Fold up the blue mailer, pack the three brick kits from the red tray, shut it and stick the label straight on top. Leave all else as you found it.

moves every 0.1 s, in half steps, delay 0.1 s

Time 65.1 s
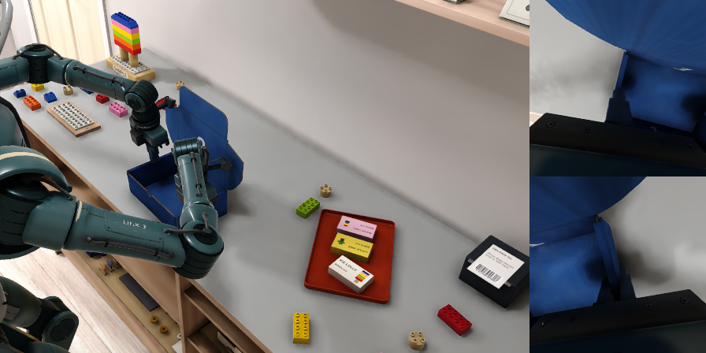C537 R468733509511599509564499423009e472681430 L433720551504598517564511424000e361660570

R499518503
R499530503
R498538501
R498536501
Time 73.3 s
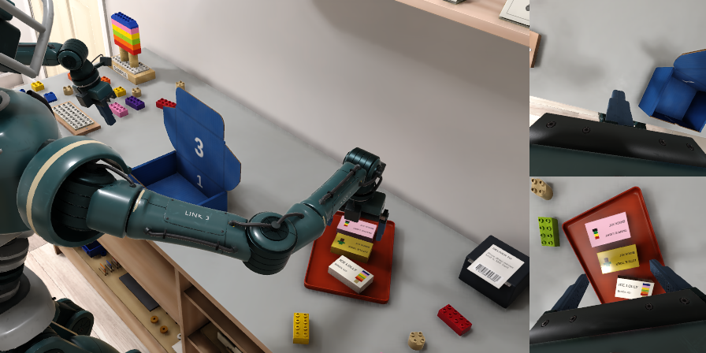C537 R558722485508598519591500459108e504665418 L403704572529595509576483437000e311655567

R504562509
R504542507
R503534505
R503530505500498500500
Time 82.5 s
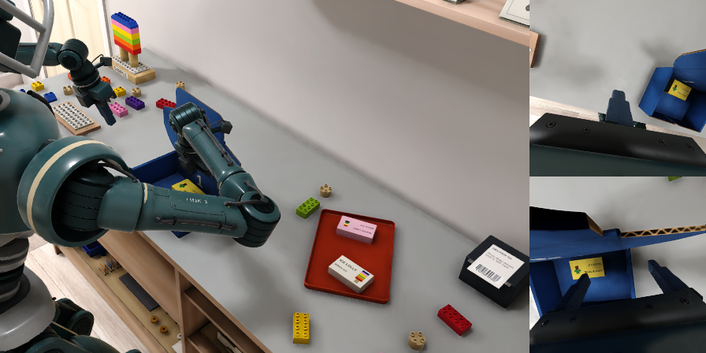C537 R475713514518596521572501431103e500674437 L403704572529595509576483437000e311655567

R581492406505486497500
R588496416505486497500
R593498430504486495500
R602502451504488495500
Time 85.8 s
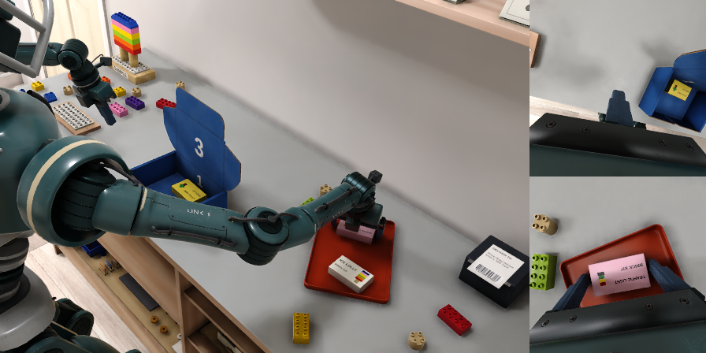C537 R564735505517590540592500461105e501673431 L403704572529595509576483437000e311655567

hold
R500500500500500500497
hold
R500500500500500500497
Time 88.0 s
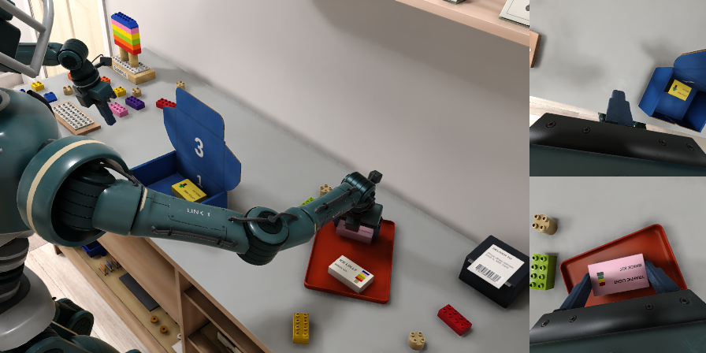C537 R564735504517590540592500461088e501673431 L403704572529595509576483437000e311654567

R499462496500500500497
R496428493500500500497e513464465
R476418490500502500497e513464448
R449436486498504501497e506472433
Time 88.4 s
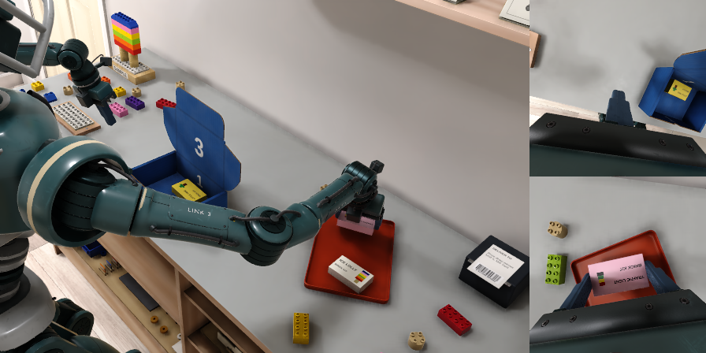C537 R563725503517590540592500461088e503670428 L403704572529595509576483437000e311655567

R416458482498508501497
R387476480498512504497
R373484477498512504497
R371484476498512504497
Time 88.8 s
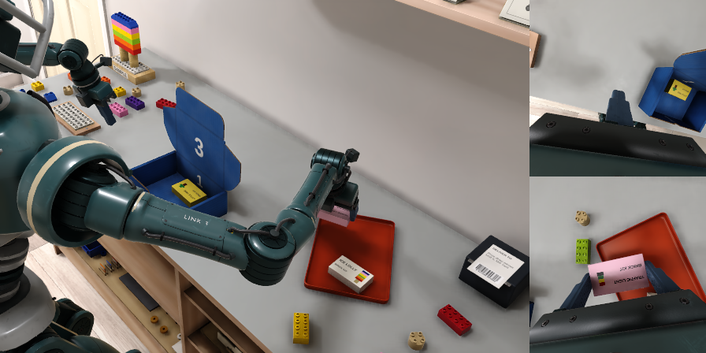C537 R540716499520591537588500453088e503664408 L403704572529595509576483437000e311655567

R372486478497514502497
R370486479497514502497
R371486481496512505500
R373486484496512505500
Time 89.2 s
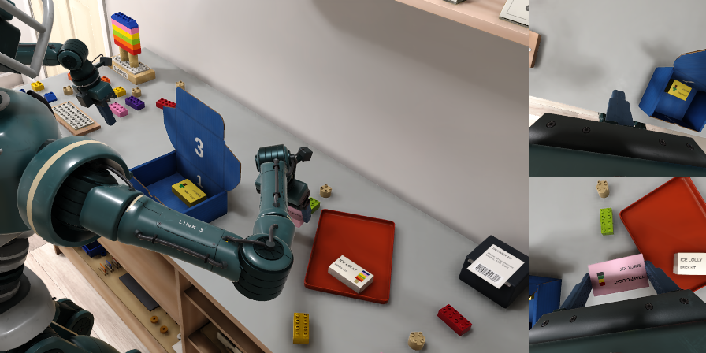C537 R513713494522592533583500445088e501661401 L403704572529595509576483437000e311655567

R380488497498514504497
R387492511497512502500
R396498529497512502500e510534575
R405500545497512502500
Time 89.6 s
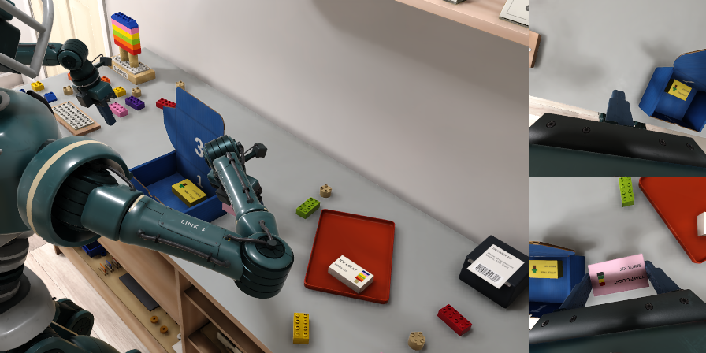C537 R489711496523593529578500437088e502666410 L403704572529595509576483437000e311655567

R410502556497512502500
R413504561498510504500
R416506564499510503500
R414506565498510501500
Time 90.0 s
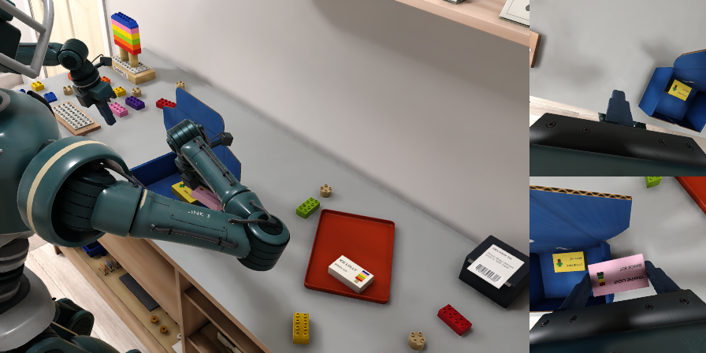C537 R473712507524594526573501432088e501673428 L403704572529595509576483437000e311655567

R414504565498510501497e460520619
R413504564498510504500e462490615
R413504564498512504497e462466612
R419504559498510501497e463452602
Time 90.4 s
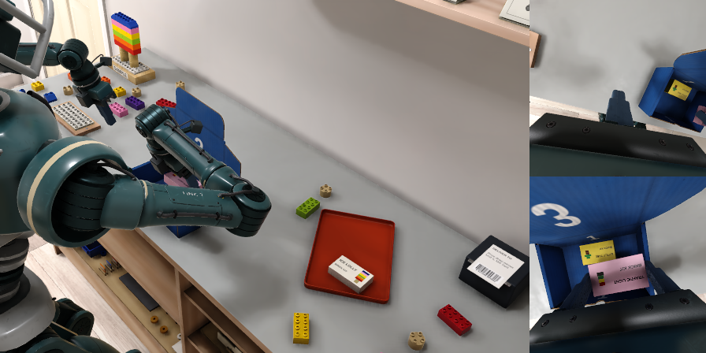C537 R452713523524594522566500425088e492675459 L403704572529595509576483437000e311655567

R450502536500506500497e474470561
R482500512501502502497e490488521
R500500500499500503497
R503500501500500500497
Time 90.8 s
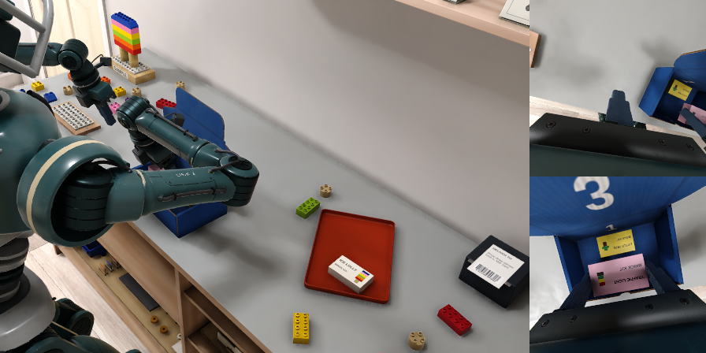C537 R445713527525595521564500423088e488671468 L403705572529595509576483437000e311655567

R501500502500500500497
R500506500500500500497
R502538499500500500497
R502574499500500500497
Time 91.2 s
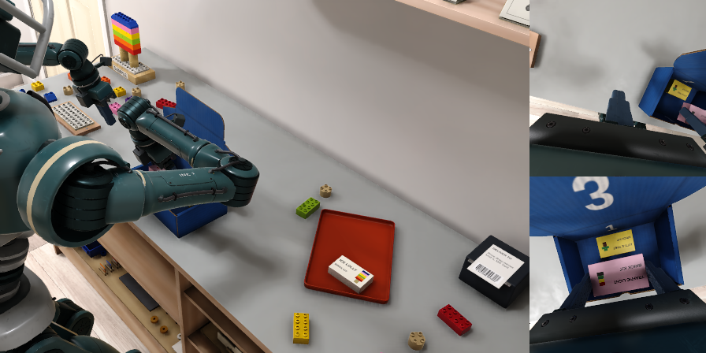C537 R445714528525595521564500423088e488671468 L403704572529595509576483437000e311655567

R499588498500500500497
R499584498500498500497
R497560499501498502497
R500538500500500500514
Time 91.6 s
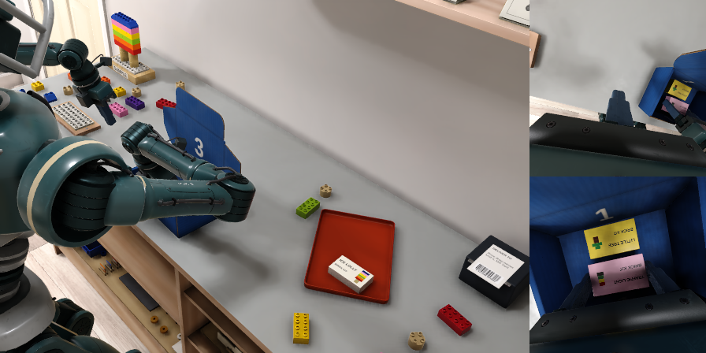C537 R445732527525595521564500424088e487679465 L403704572529595509576483437000e311655567

R500518500
hold
R500500500
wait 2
R500452500e510474508
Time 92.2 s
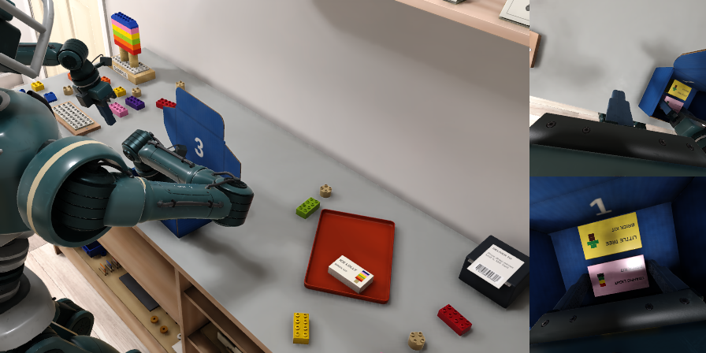C537 R445735527525595521564500423102e486681464 L403704572529595509576483437000e311655567

R503406498e518452512
R513396491
R530416477
R562448453499498503500
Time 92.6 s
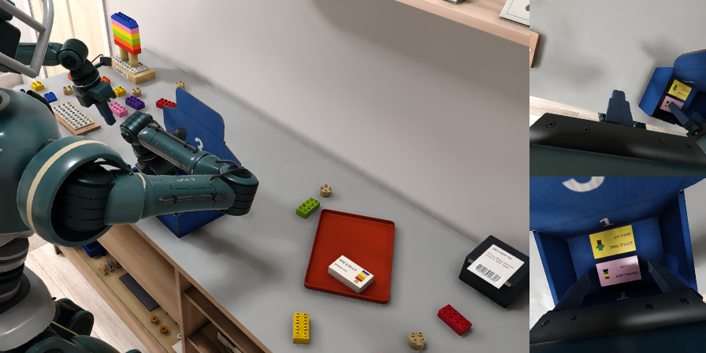C537 R446720527525595521564500423102e489674465 L403704572529595509576483437000e311655567

R589476432498498504500
R603492421497498502500
R603494421497496502503e545470373
R603494421497496502500e535464366
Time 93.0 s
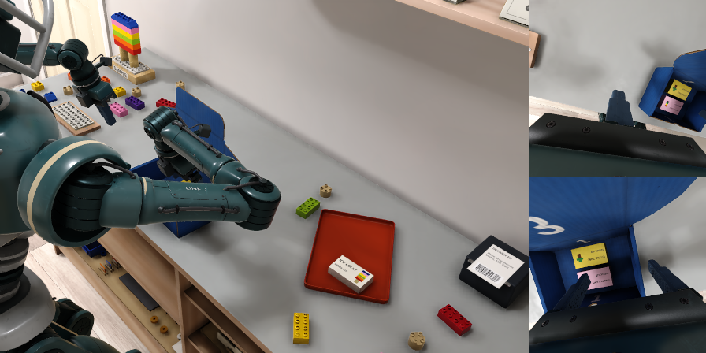C537 R466713511523595520566500425102e502667439 L403704572529595509576483437000e311655567

R604492422497498502500e521462367
R605496424497498502500
R606498428497498502500
R607502433497498502500
